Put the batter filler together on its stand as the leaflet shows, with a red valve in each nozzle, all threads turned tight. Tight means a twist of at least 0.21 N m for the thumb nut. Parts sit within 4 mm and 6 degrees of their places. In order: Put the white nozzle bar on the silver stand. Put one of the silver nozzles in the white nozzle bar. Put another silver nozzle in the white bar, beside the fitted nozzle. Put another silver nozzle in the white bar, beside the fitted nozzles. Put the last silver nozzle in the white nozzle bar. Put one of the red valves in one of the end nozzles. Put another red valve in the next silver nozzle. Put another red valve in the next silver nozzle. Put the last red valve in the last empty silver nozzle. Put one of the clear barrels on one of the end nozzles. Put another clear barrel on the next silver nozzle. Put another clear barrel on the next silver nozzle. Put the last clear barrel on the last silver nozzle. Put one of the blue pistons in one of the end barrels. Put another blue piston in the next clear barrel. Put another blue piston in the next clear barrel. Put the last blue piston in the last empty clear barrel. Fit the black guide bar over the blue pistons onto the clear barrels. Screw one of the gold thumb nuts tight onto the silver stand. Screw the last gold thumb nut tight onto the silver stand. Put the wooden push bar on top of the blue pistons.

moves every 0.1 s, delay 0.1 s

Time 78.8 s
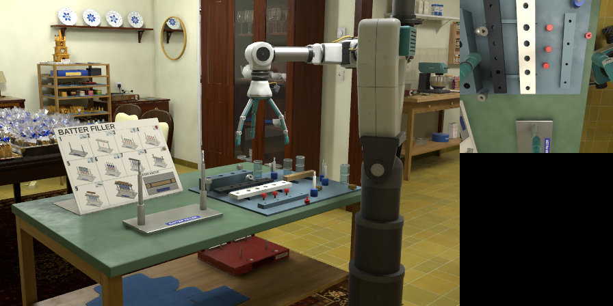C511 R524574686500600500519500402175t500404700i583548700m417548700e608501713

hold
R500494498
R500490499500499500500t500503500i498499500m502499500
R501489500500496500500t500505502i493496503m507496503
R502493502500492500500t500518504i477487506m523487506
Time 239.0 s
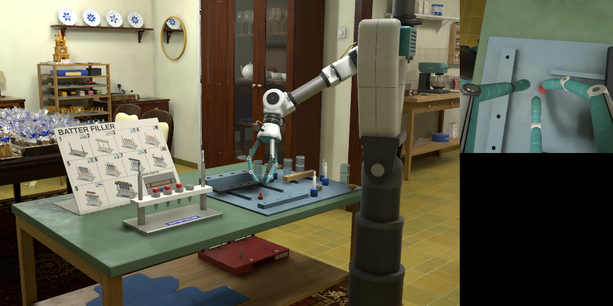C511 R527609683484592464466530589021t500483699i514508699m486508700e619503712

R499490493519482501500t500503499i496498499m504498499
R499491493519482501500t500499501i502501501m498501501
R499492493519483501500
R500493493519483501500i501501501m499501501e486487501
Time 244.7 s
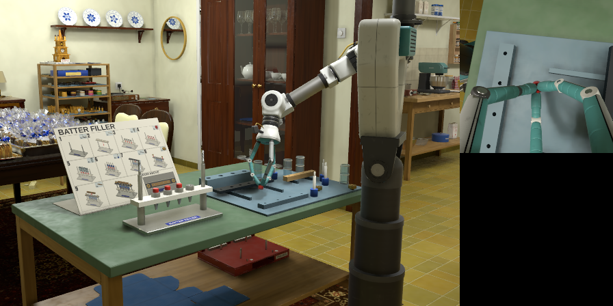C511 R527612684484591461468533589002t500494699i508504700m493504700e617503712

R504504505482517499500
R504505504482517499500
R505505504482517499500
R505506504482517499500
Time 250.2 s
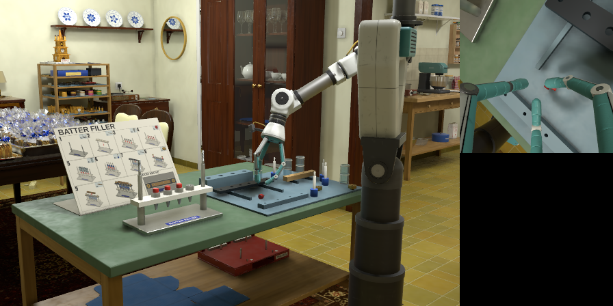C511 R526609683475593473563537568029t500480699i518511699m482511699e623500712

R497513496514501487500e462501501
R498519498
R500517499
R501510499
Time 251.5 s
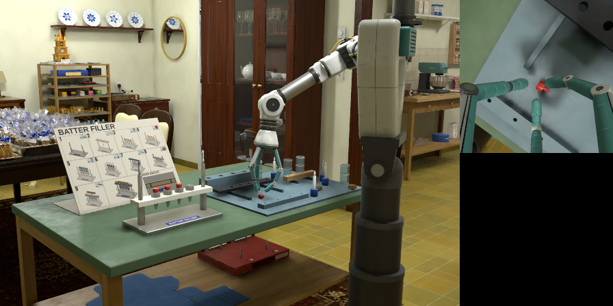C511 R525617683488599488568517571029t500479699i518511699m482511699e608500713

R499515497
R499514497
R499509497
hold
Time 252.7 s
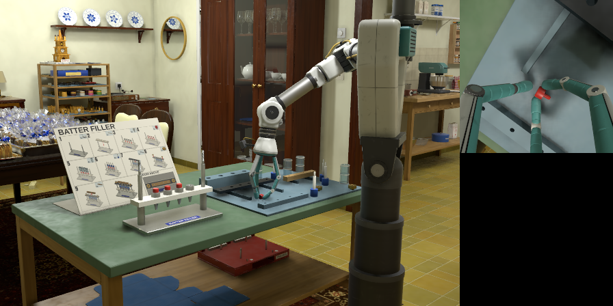C511 R525623683488599488568517571017t500488699i514508700m485508699e605502712

Rt500505500i501500500m499501500
Rt500505500
Rt500505500
Rt500501500i498499500m502499500
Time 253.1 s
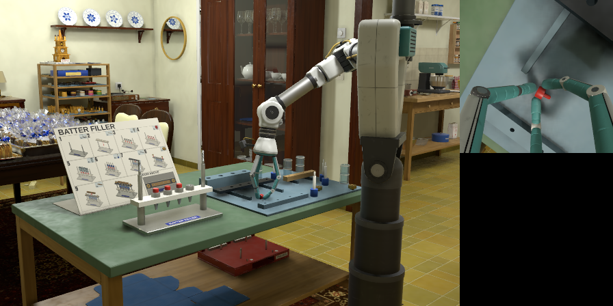C511 R525623683488599488568517571014t500494699i514508700m484509699e605502712

Rt500503498i493496498m507497498
Rt500502500i498499500m502499500
R501496499i497499499m502499499
R501491499t500503499i494498498m505497498
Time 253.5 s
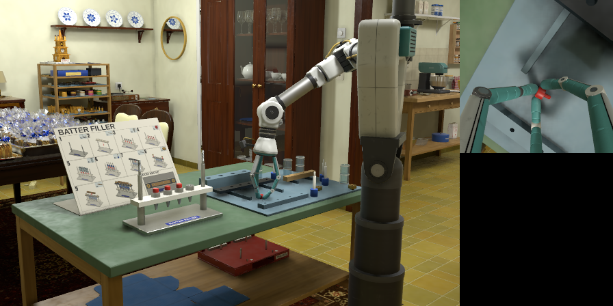C511 R525623683488599488568517571011t500496699i513507700m486508699e605502712

R500483499
R500476498t500504498i493497498m507497498
R500479498
hold
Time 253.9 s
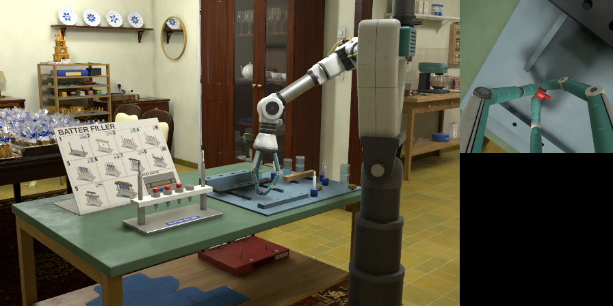C511 R525618683488599488568517571009t500497699i513507699m486507699e607501713

Ri494497498
Rm506498499
hold
hold
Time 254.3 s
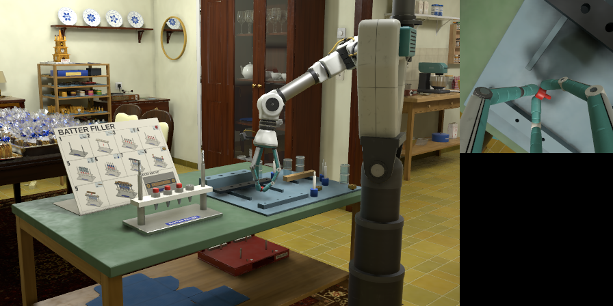C511 R525616683488599488568517571009t500497699i513507699m486508699e608500713

R495482493496499502500
R488467486492498505500
R478456476487497509500e514494501
R469454467484496511500
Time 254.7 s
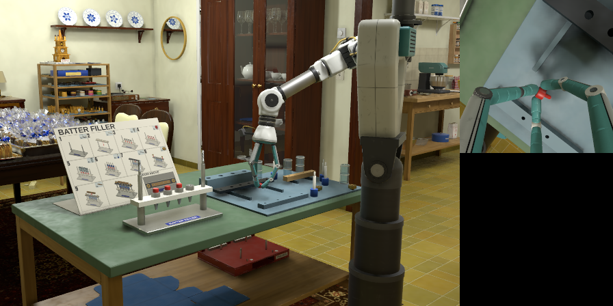C511 R523611680486597483567522571009t500498699i513507699m486508700e609499713

R463456461483495512500
R460456458482495512500
R460457457481495513500
R460457457481495513500
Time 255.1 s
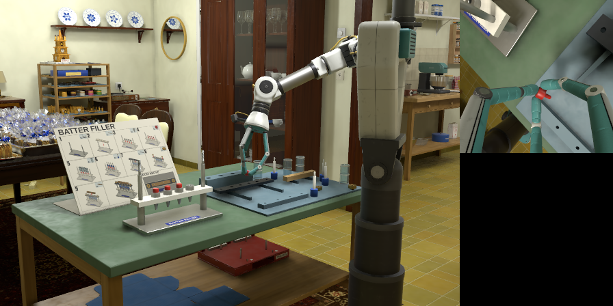C511 R511596668475590465559543568009t500498699i513507699m486508700e609499713

R460457457481495513500
R460458457481495513500t500502500i493498498m507497498
R459458457481495513500e485512498
R459459457481495513500
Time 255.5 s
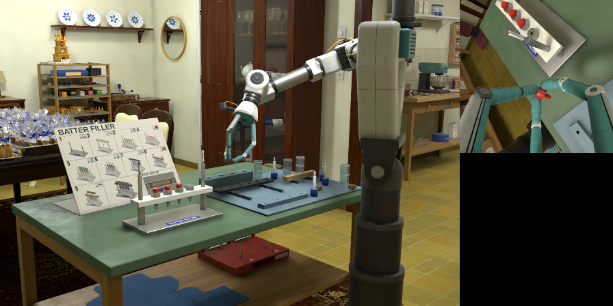C511 R497582653467577446548563561009t500497699i513507699m486508700e605502713

R459460458481496513500
R460464459481496513500
R463474465481496513500
R465486473482496513500
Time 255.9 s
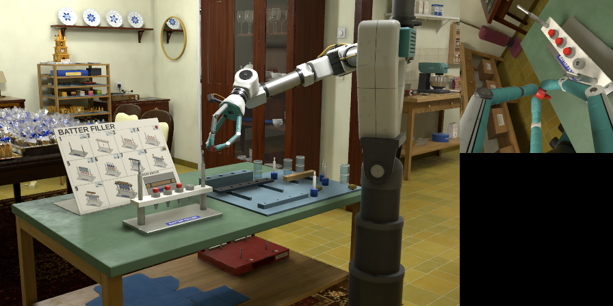C511 R484569639461560430536580548009t500497699i513507700m486508700e598506711

R470504483484496512500
R473519493486497510500
R478536503487497509500
R481548510488497508500
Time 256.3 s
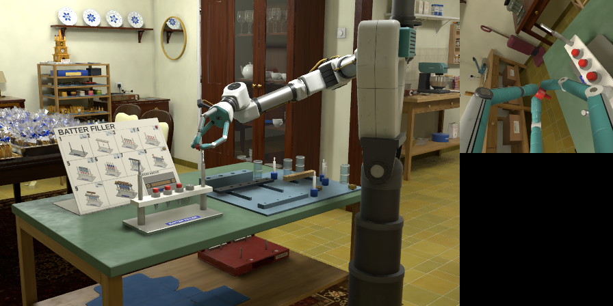C511 R474569634459542419524591535009t500497699i513507700m486508700e591518708

R483557514488498508500e480552474
R485560515489498508500e477550470
R490553511492499506500
R495541506
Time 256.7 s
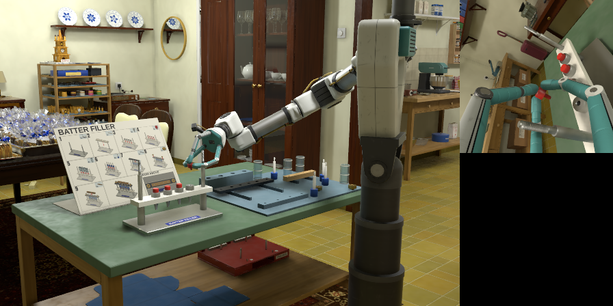C511 R468586638459527413515596523009t500497699i513507699m486508700e584534701

R498525502
R500512499
hold
hold
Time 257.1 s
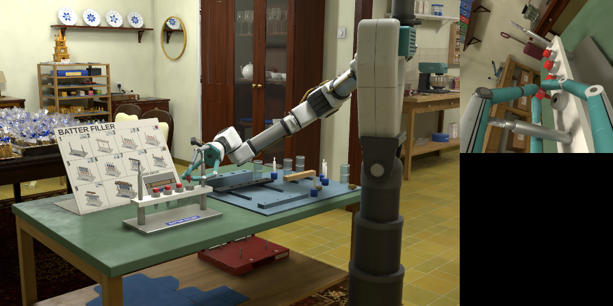C511 R467594639458524412513597521009t500497699i513507699m486508700e581541695

hold
hold
R501501499499500500500
R501504499498500501500
R502506499
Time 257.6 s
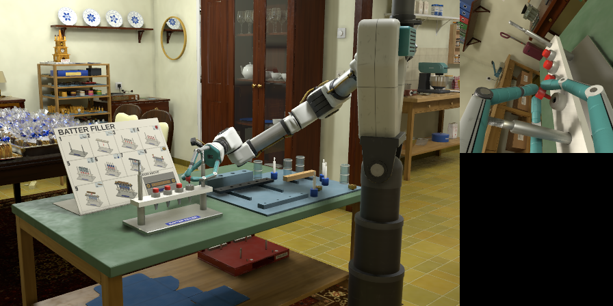C511 R467595639458524412513597520009t500497699i513507699m486508700e581542695

R501507500
R502507501
R502507501
R502505500
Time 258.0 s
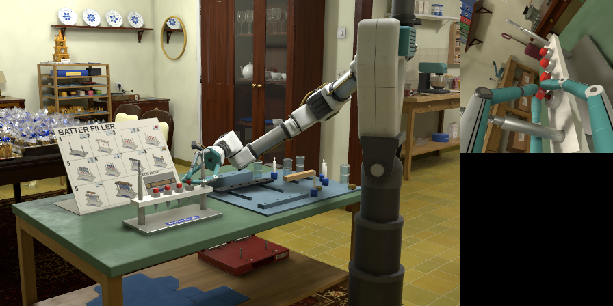C511 R467597640458522412512597519009t500497699i513507699m486508700e580544694

Ri494499499m507498498
hold
hold
Ri495499498m505499498
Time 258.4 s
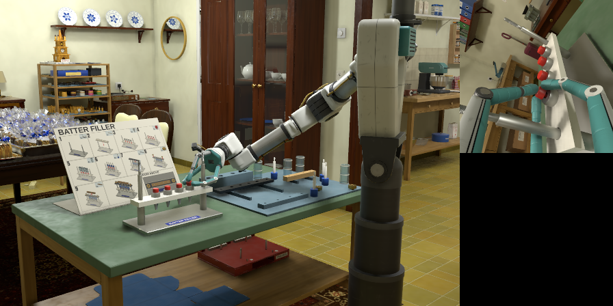C511 R467598640458522412512597519009t500497699i513507700m486508700e580544693

Rt500501500i498500500m502500500
Rt500499500i501500500m499500500
Rt500498500i501501500m499501500
Rt500498500i502501500m498501500
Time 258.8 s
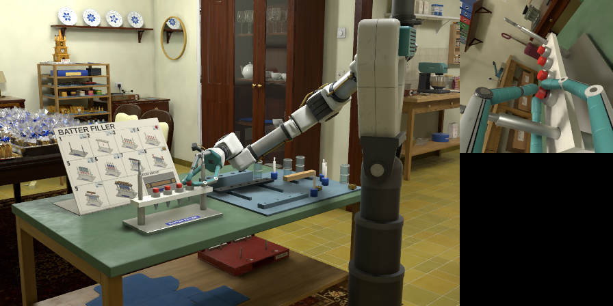C511 R467598640458522412512597519011t500496699i514507700m485508700e580544693

Rt500497500i502502500m498501500
Rt500493500i504503500m495503500
Rt500486500i506504500m493504500
Rt500488500i504502499m496503500
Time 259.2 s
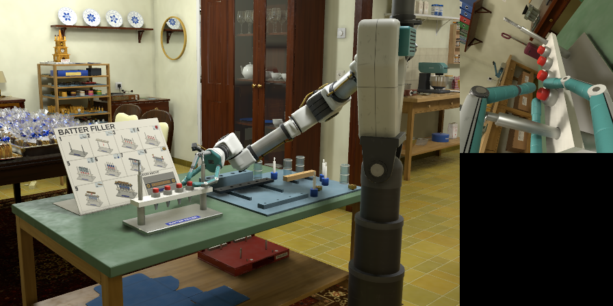C511 R467599640458522412512597519021t500490699i517510700m482511700e580544693

Ri500500499m499500500
Ri497499500m503498500
Rt500499500i498499500m504498500
Rm503498500
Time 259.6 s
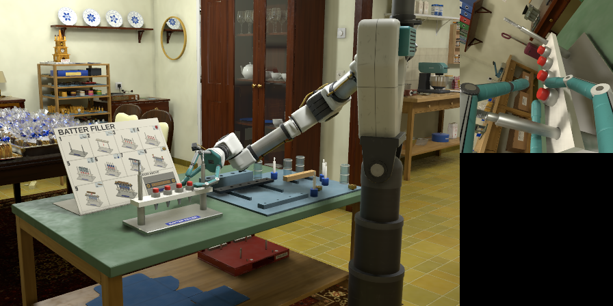C511 R467598640458522412512597519029t500480699i518510700m480511700e580544693

hold
hold
R500491499
R501480499
R501463500503501498500
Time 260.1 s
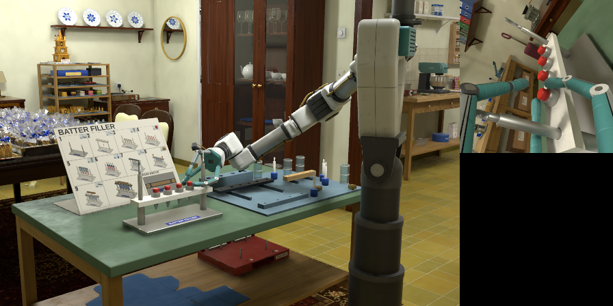C511 R467598640458522412512597519028t500480699i518510699m482510700e580544693

R502449501505502496500
R504442504508502494500e515456527
R506442506509502494500e514453526
R507447510509502494500e513453523
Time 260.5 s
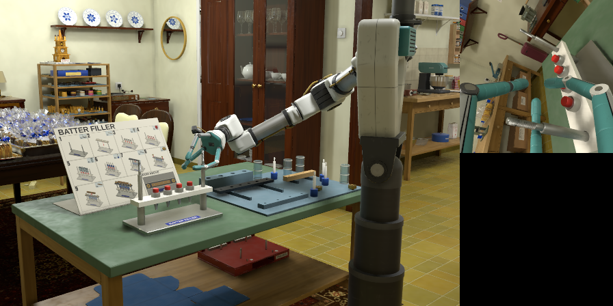C511 R468583641457529414516596524028t500480699i518510699m482510700e584536700

R509452514509502494500e513457519
R511458518510502493500
R513463523511502493500t500499500m499501500
R516469528512502491500i501501500
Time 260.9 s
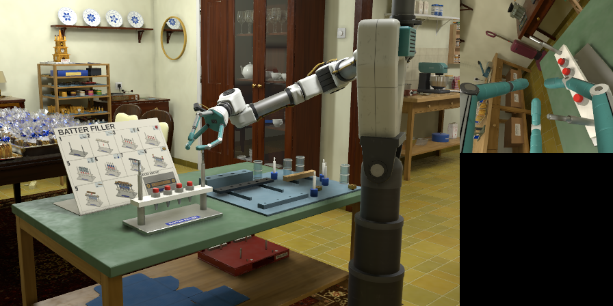C511 R470570646458541419524591533028t500480699i518510699m482510700e589521706

R519475533513503490500t500498500
R521482538514503490500t500499500i501501500
R524489543515503490500t500499500i502501500m499501500
R526496548515503490500t500499500
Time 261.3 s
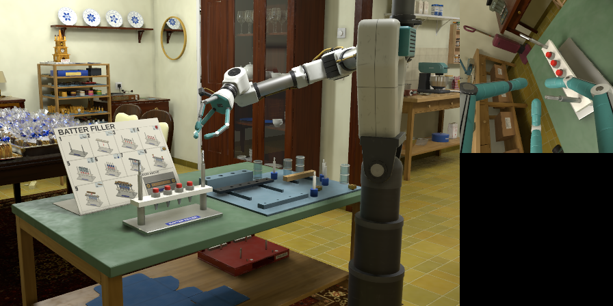C511 R476563658460556427534583545031t500478699i519511700m481511700e594510710

R528503553515503489500t500498500m498501500
R530509557515503489500e516480503
R531514560516503489500i501501500
R532517561516503489500
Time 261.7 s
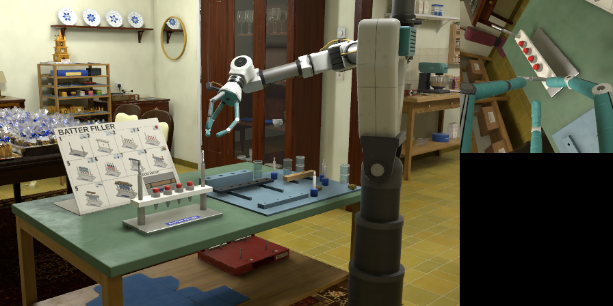C511 R485566676464571439544570556034t500476700i520512700m479512700e599503712

R533519562516504489500t500499500i502501500m499501500
R533519563516504489500
R533519562516504489500t500498500m498501500
R533519562516503489500
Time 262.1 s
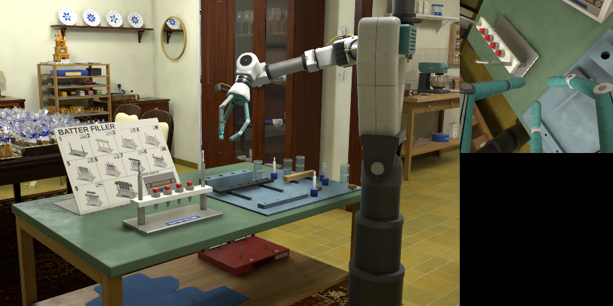C511 R496573697471583453554555564037t500475700i522513700m478513700e603499712

R533520562516503489500t500498500i501501500m498501500e501492501
R532519562515503489500
R532520562516504489500t500498500i502501500
R532519562516504489500t500499500
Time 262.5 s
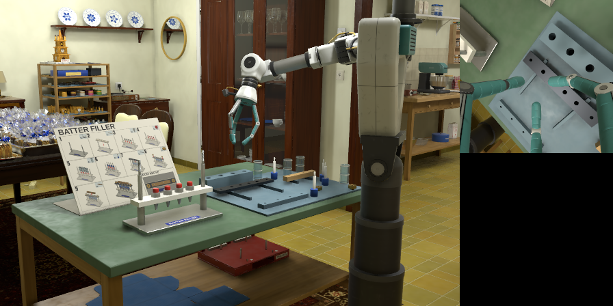C511 R506580718480593468561537570041t500473700i523514700m476514700e605496713

R532520562516504489500t500499500m499501500
R532520562516503489500
R532521561516503489500t500499500i501501500m498501500
R530524557516503489500t500499500
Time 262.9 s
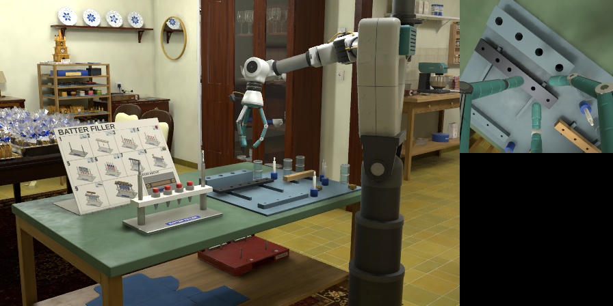C511 R517588739490598485567518572044t500472700i524514700m476514700e604496713

R527527550514503490500
R519529533511502493500
R511529517e488509498
R505520506
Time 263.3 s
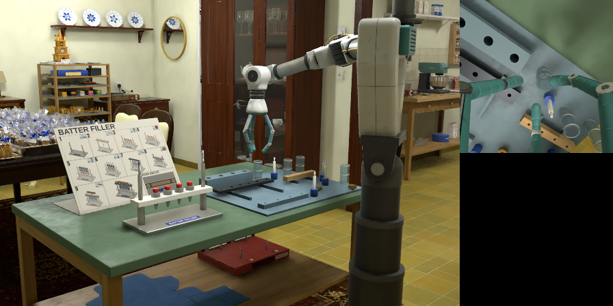C511 R526597755500600498571501571046t500471700i525515700m474515700e600498712

hold
R500502499
hold
hold
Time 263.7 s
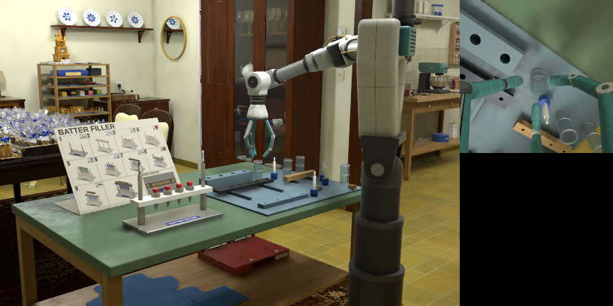C511 R526601757500600500571500571046t500471700i525515700m474515700e599498712

hold
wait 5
R503504499
R505510501
R505515501
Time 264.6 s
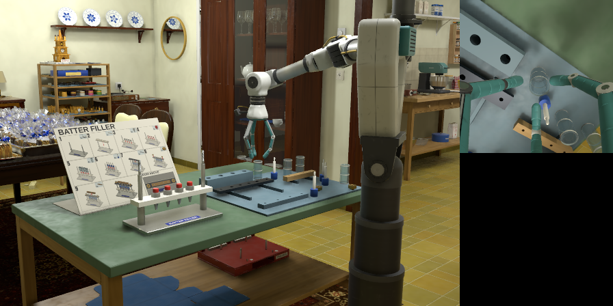C511 R526602757500600500571500571046t500471700i525515700m474515700e599499712

R503517501
R502518499
R501517499
R502512498
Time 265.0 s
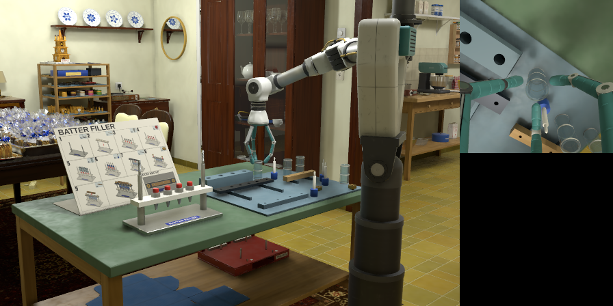C511 R527608757500600500571500571046t500471700i525515700m474515700e598501712

R501506498
hold
Rt500503500i497498500m503498500
Rt500505500i495497500m505497500
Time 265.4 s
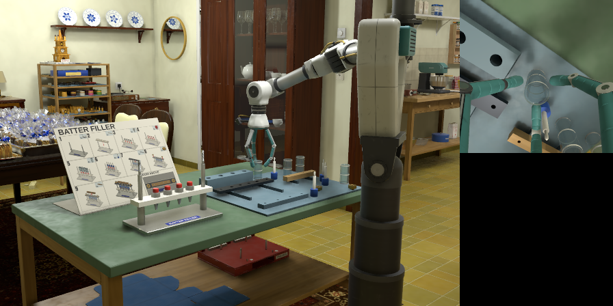C511 R527610757500600500571500571046t500471700i525515700m474515700e597503711

Rt500505500m505497500
Rt500505500i495497500m505497500
Rt500505500i495497500m505497500
Rt500505500i499499500m505497500
Rt500503499i496497498m505497498
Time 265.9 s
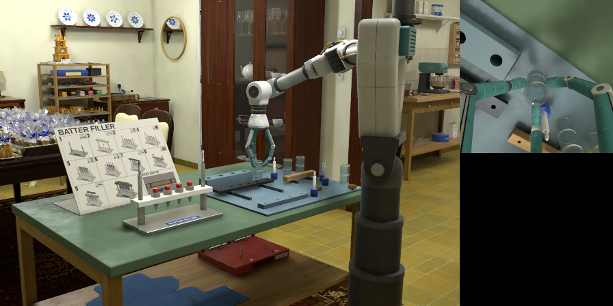C511 R527610757500600500571500571033t500477700i520512700m480511700e597503711

Rt500507497i490494496m510494496
Rt500510497i486492495m513492495
Rt500508498i489494497m510494497
hold
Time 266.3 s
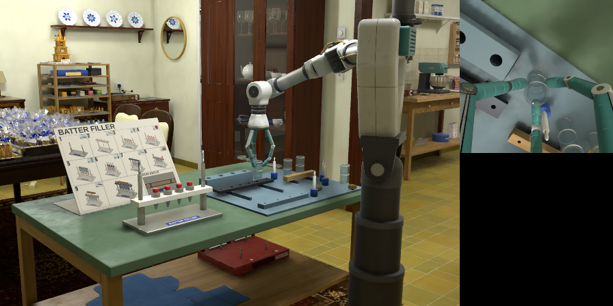C511 R527610757500600500571500571030t500478699i519511699m482511700e597503711

R501495498
R501491498
R501483498
R501478498
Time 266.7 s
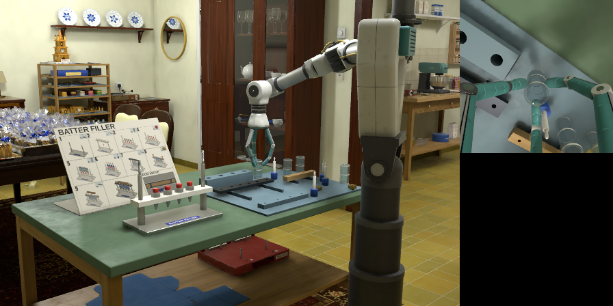C511 R527609757500600500571500571030t500478699i519511699m482511700e598503711

R501480499
hold
hold
R500497498
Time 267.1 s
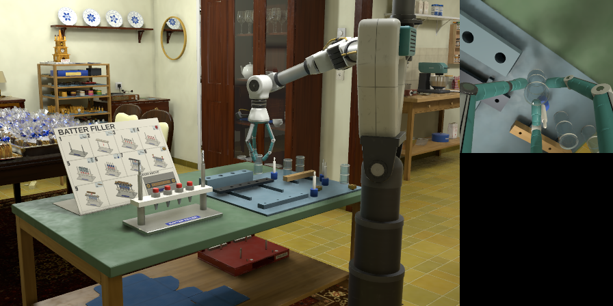C511 R527604758500600500571500571030t500478699i519511699m482511700e599500712

hold
hold
R498481494
R495467488500499500500
R486460474500498500500
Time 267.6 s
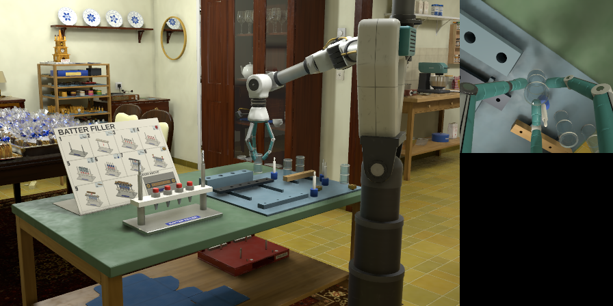C511 R527602757500600500571500571030t500478699i519511699m482511700e599500712

R478466459500496500500
R470475447500496500500
R465481439500496499500e485489497
R462484435500496500500e478488496
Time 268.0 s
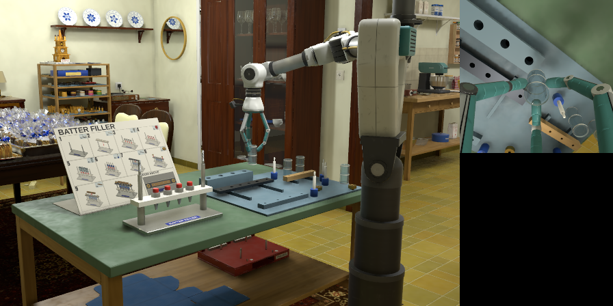C511 R520592745500600501568500573030t500478699i519511699m482511700e600495712

R461485432500495500500
R461486432499495500500
R461486432499495500500
R462487433499496500500
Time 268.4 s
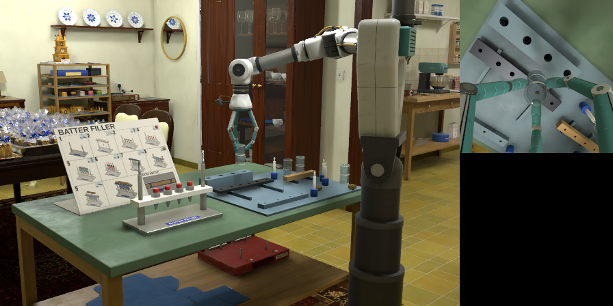C511 R507588725500600501564499577030t500478699i519511699m482511700e594491711

R462487433500496500500
R462486433500496500500
R462486432500495500500e459492485
R461486432500495500500e456492482
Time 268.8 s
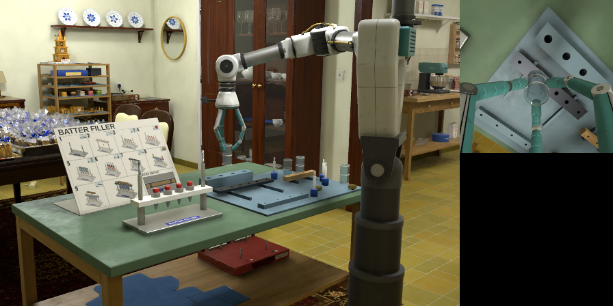C511 R495584704500600501561499580030t500478699i519511699m482511700e583489708

R461487432500495500500i490493497e457492480
R461487433500496500500e455494477
R461486433499496500500
R461486433499496501500
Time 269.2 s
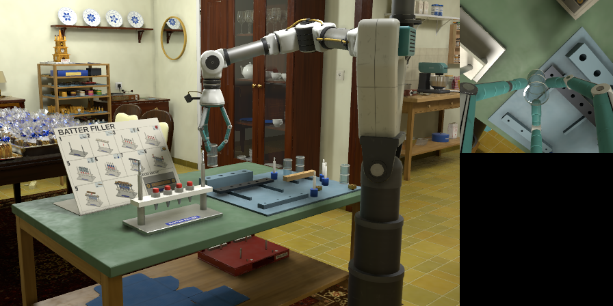C511 R482581683501600501557499582030t500478699i519511699m482511700e568486702

R462487432500495501500
R462487433500495501500i489493496m511494496
R462487432500496500500t500508497
R461487432500496500500
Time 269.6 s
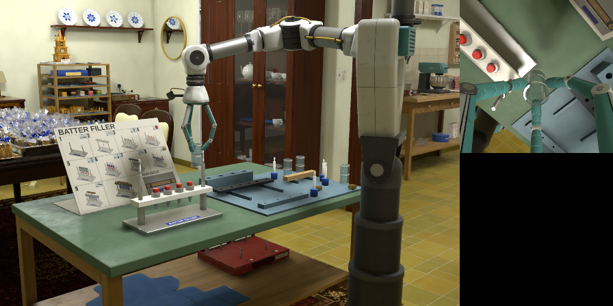C511 R470577663500600500552500585030t500478699i519511699m482511700e554484692

R462487432500496500500t500509497i488493496m511494496e455497454
R462487433500495501500
R462486433500495501500i488492496m512493496
R461486433500495501500i487492496
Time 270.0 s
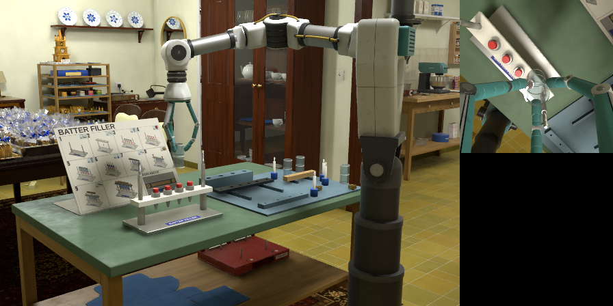C511 R457573642501600500548499588030t500478699i519511699m482511699e539483678

R463490435500496501500t500510498
R470505446500496501500
R479521461501497501500
R489530478i486492495m513492495
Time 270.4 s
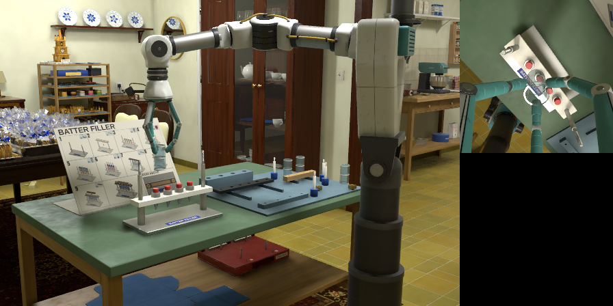C511 R446572623500600500544500590030t500478699i519511699m482511699e527485661

R495531490i486491495
R499521496500499501500t500511497m514492495
R501512499i485491495
hold
